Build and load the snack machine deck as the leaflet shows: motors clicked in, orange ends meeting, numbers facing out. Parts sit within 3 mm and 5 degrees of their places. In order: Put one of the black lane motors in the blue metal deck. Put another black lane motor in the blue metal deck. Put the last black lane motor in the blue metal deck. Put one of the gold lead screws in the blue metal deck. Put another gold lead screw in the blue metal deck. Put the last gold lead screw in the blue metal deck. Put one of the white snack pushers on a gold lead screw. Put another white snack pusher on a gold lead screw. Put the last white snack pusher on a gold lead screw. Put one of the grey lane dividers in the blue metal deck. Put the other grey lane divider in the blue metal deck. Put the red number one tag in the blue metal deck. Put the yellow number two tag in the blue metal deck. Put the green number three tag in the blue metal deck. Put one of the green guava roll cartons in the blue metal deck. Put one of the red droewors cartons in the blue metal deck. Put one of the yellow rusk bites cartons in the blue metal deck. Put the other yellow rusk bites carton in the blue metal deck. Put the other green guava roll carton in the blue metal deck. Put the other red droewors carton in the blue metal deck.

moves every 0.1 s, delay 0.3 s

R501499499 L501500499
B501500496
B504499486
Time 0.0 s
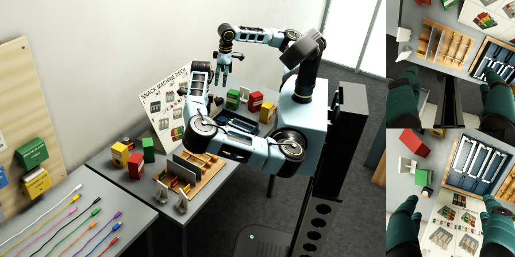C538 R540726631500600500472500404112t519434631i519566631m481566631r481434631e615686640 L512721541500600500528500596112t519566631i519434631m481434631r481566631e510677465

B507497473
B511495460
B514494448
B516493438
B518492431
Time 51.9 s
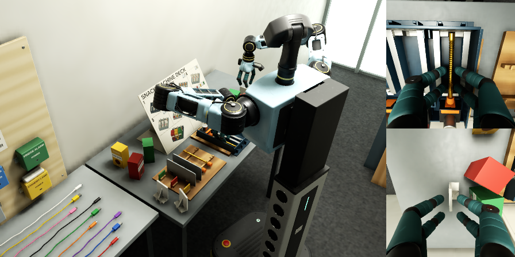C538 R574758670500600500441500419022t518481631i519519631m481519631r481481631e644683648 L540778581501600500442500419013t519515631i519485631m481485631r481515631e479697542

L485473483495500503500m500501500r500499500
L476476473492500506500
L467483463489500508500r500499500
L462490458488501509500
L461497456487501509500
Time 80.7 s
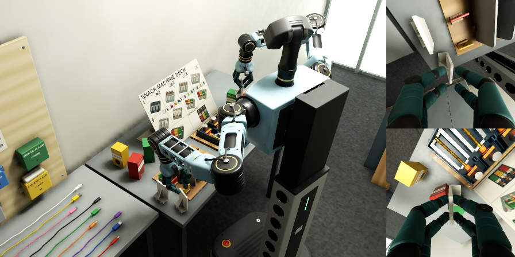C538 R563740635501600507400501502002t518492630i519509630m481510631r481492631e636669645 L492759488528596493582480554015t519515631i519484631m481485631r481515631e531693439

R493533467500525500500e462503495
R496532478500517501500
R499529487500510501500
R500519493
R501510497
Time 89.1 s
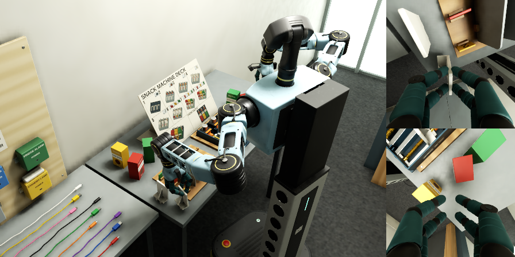C538 R591747643500600500473500596016t518484631i519516631m481516631r481484631e667686639 L494763489528596493582480554002t519508631i519490631m481490630r481509630e531692439

L479469556501514500500
L481473561501516500500
L485477564502517500500
L489481566502518500500
L495483567503519500500
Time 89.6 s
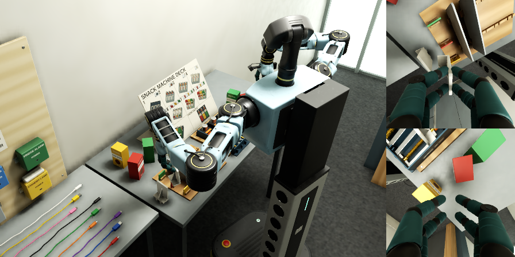C538 R591747643500600500473500596016t518484631i519516631m481516631r481484631e667686639 L486747510526596489590480538002t519507631i519490631m481490630r481509630e505695447

L501486568503520501500
L509489567503520501500i500517491m500515493
L517492566503521500500
L525495563503522500500
L533498560503522500500
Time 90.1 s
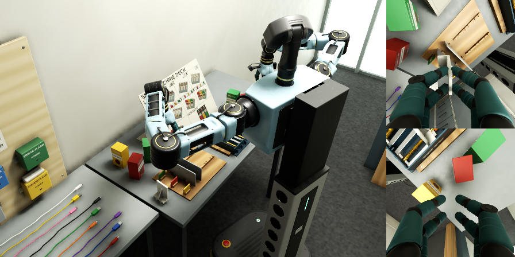C538 R591747643500600500473500596016t518484631i519516631m481516631r481484631e667686639 L483740536522596485597480514002t519507631i519490631m481490630r481509630e484694466

Re500500500 L540500555503521500500e484497566
L547503550503521500500
L552506545503520499500
L556510540502519499500
L559512535502518499500
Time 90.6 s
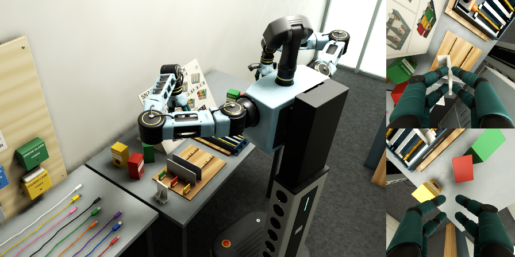C538 R591747644500600500473500596016t518484631i519516631m481516631r481484631e667686639 L495739562517597481596479482001t519508631i519490631m481490630r481509630e471694495

L560516530502517499500
L560519526502516499500e514507557
L556523521502513499500e515508549
L549526516502511499500e515510540
L537528511502508498500
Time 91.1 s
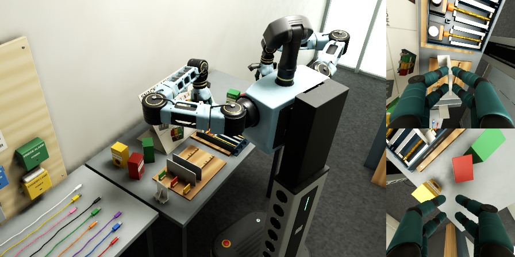C538 R591747644500600500473500596016t518484631i519516631m481516631r481484631e667686639 L521745579512597479586480454001t519508631i519490631m481490630r481509630e473696527

L525528506502506498500
L514523502
L507514500
hold
hold
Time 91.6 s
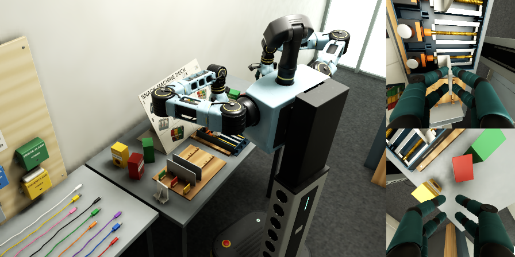C538 R591747644500600500473500596016t518484631i519516631m481516631r481484631e667685639 L536755584511597479580479444001t519508631i519490631m481490630r481509630e478700539

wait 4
L499499499
hold
hold
L499500498
hold
hold
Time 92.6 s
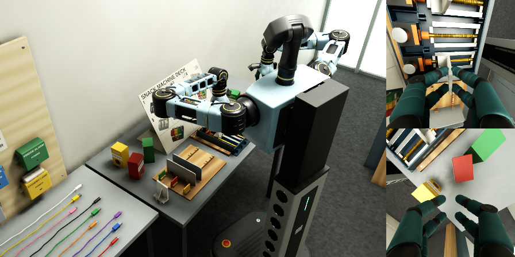C538 R591747644500600500473500596016t518484631i519516631m481516631r481484631e667685639 L537757585511597479580479444001t519508631i519490631m481490630r481509630e478702540

hold
L501499498502501503500
L501499498504502506500
L502499497506502508500
L502500496506502508500
L501503497t500491496i500517492
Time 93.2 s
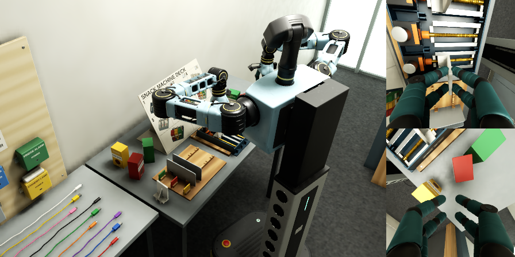C538 R591747644500600500473500596016t518484631i519516631m481516631r481484631e667685639 L536758584510597480580480443001t519508631i519490631m481490630r481509630e478701540

L500506498
L500508499
L500508498
L499506497
L499503497500500501500
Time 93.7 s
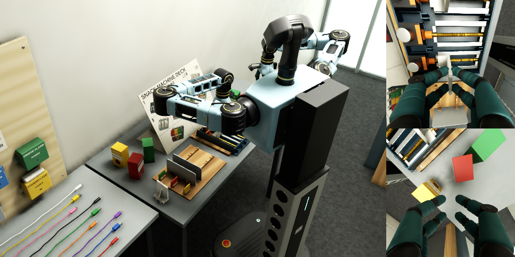C538 R591747644500600500473500596016t518484631i519516631m481516631r481484631e667685639 L537759584501599486580491440001t519508631i519490631m481490630r481509630e479700541

L501504500497500503500
L503505503495500505500
L504507504493500505500
L504507504494500504500
hold
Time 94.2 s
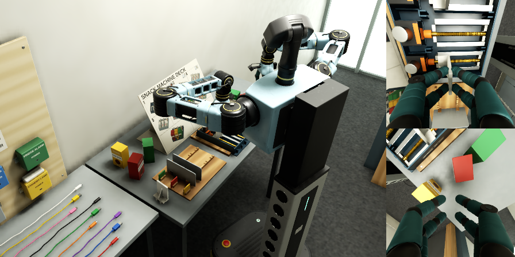C538 R591747644500600500473500596016t518484631i519516631m481516631r481484631e667685639 L537761584500599485580491440001t519508631i519490631m481490630r481509630e479701542

L501502500
hold
hold
hold
Lt500493497i500513494m500512495r500490495
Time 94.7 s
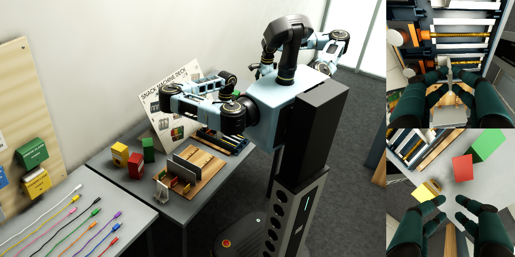C538 R591747644500600500473500596016t518484631i519516631m481516631r481484631e667685639 L538764585495597478580491441001t519508631i519490631m481490630r481509630e483702548

Lt500498499i500504498m500504498r500496498
Lt500501500i500499500m500499500r500501500
Lt500503500i500497500m500497500r500503500
Lt500505500i500495500m500495500r500505500
Lt500508500i500494500m500494500r500507500
Lt500505500i500497500m500496500r500504500
Lm500499500
hold
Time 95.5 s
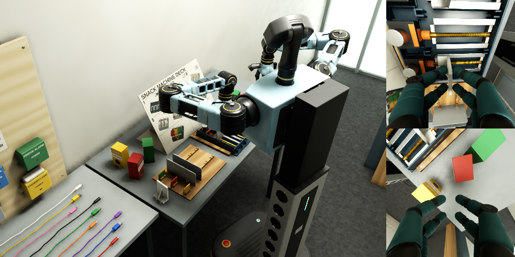C538 R591747644500600500473500596016t518484631i519516631m481516631r481484631e667685639 L538764585495597478580491441010t519512631i519486631m481486631r481513631e483702548

hold
L500493499
L499486498t500503500i500498500m500497500r500504500
L495478496501498500500
L488474492501495500500i500498500
L474476485501490500500
L460481477502484500500
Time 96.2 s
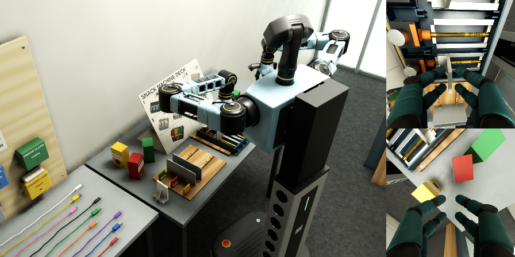C538 R591747644500600500473500596016t518484631i519516631m481516631r481484631e667685639 L538761585495597478580491441018t519517631i519483631m481483631r481517631e483700547

L451487469503480500500
L447490464503477500500
L447492461503476500500
L449494458503475501500
L451496456503475501500
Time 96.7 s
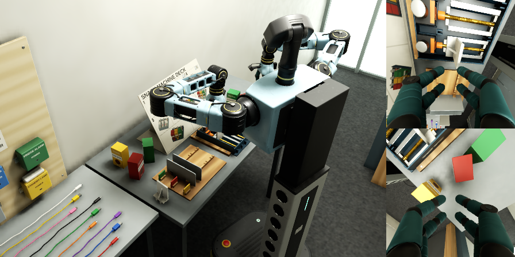C538 R591747644500600499473500596016t518484631i519516631m481516631r481484631e667685639 L524752577499598481590493458021t519519631i519481631m481481631r481519631e473697527

L453497453503475501500
L456499451502475502500
L459499448502474502500
L462500446502474502500
L465501444503474503500
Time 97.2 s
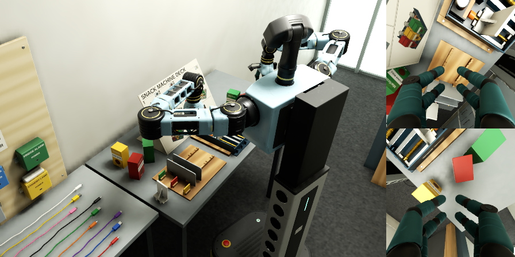C538 R591747644500600500473500596016t518484631i519516631m481516631r481484631e668685639 L504750562505599487599494489021t519519631i519481631m481481631r481519631e470696499

L469502442502474503500e545500432
Re499503501 L472503440502475503500e552503437
L475504439502475503500
L478505438502475503500
L482507438501476503500
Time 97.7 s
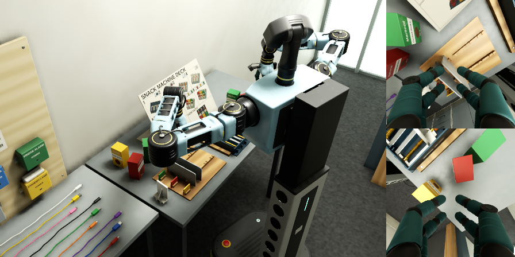C538 R591747643500600500473500596016t518484631i519516631m481516631r481484631e667686639 L487751536505600495595497531021t519519631i519481631m481481631r481519631e489695460

L485508439501477503500
L489509445500480503500e555500475
L492510451500483503500
L495512462500487503500
L497514471500490502500
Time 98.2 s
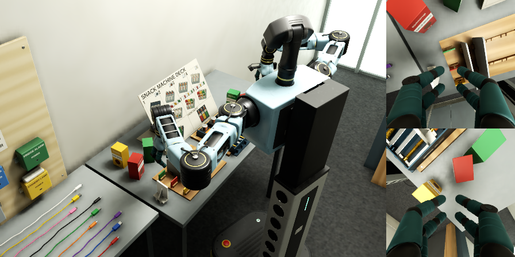C538 R591747643500600500473500596016t518484631i519516631m481516631r481484631e667686639 L478753513503600500580498559021t519519631i519481631m481481631r481519631e510695445

L499511483499494501500
hold
hold
L500500499
hold
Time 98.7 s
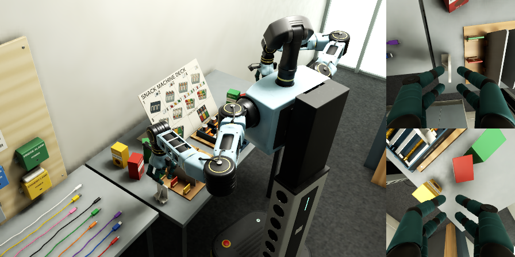C538 R591747643500600500473500596016t518484631i519516631m481516631r481484631e667687639 L476758497500600500567500574021t519519631i519481631m481481631r481519631e526695440

hold
L500507500
L500514501500499500500
L500518501
L501517500e497502500
L501516500e497503500
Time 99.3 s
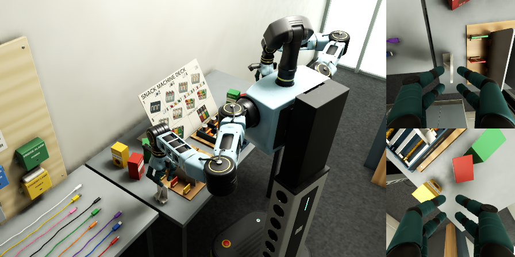C538 R591747643500600500473500596016t518484631i519516631m481516631r481484631e667687639 L475760497500600500567500574021t519519631i519481631m481481631r481519631e525695440

L501514500t500495500i500505500m500504500r500496500
L501512500
L501509499t500495500i500505500m500504500
Lt500495500i500505500m500504500r500496500
Lt500495500i500505500m500504500r500496500
